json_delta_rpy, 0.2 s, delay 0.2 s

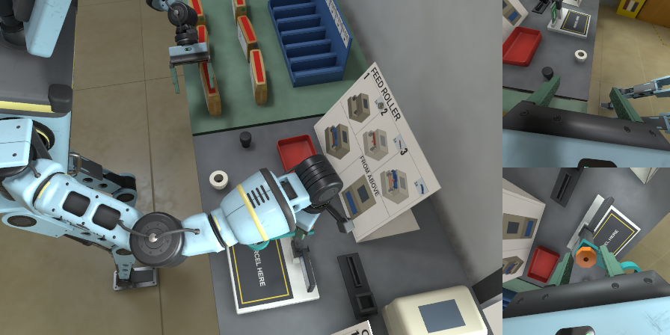R 623 -399 1003, 0 1 -100, -69 -72 -1, 51. L 418 115 950, 0 -81 -58, -100 1 -1, 93. Base. Camera 439 -758 1875, 9 52 -85, 98 -18 -1

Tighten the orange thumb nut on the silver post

{"right": {"position": {"x": 0.1, "y": 0.0, "z": 0.0}, "rotation": {"roll": 0.1, "pitch": -0.1, "yaw": 24.0}}}
